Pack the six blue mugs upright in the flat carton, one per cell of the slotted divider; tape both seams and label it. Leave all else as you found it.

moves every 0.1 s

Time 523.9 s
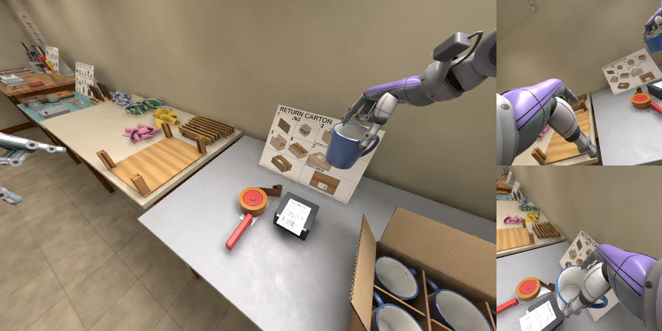C541 R565550337465594498496500600056t515498626i515593627m506545563r490543555e618532258 L402555309533589531464542417066t515509624i515400626m506457574r490460566e381523201 E508541

B468471446
B469472448
B473476455
B480481465
B488488478
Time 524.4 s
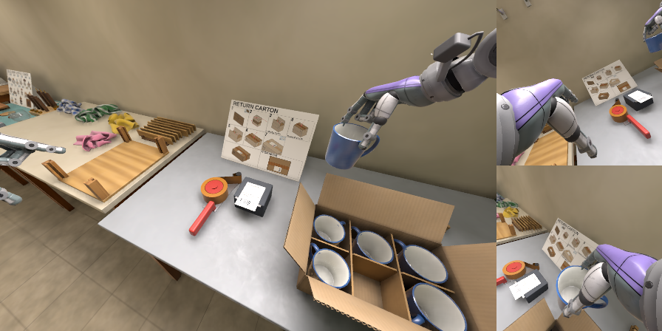C541 R565550337465594498496500600056t515498626i515593627m506545563r490543555e619533256 L402555309532589531464542417066t515509624i515400626m506457574r490460566e382523202 E507541

B495495491
B497495492
B493488482
B488480470
B483473461
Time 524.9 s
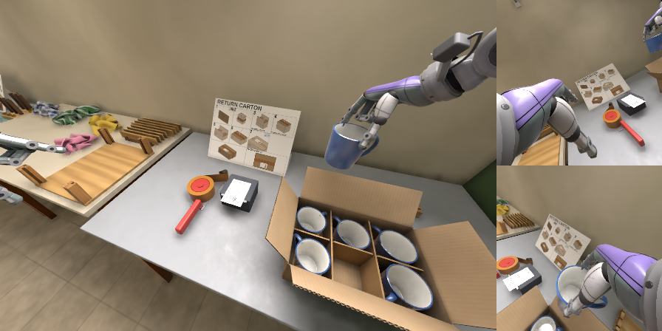C541 R565550337465594498496501600056t515498626i515593627m506545563r490543555e618532256 L402555309533589531464542417066t515509624i515400626m506457574r490460566e382523201 E508541

B481469456
B480468454
B480469454
B482472459
B485477466
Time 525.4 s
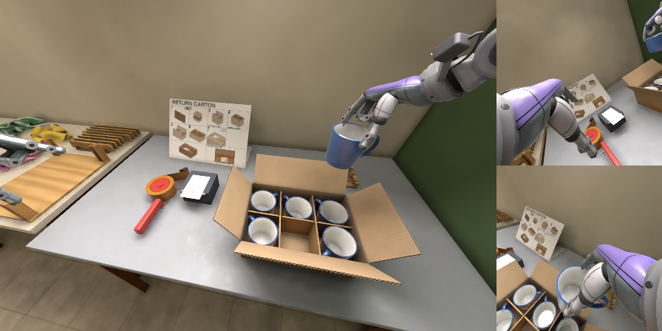C541 R565550337465594498496500600056t515498626i515593627m506545563r490543555e618532256 L402555309532589531464542417066t515509624i515400626m506457574r490460566e381523202 E507541

B490483475
B495491487
hold
hold
hold
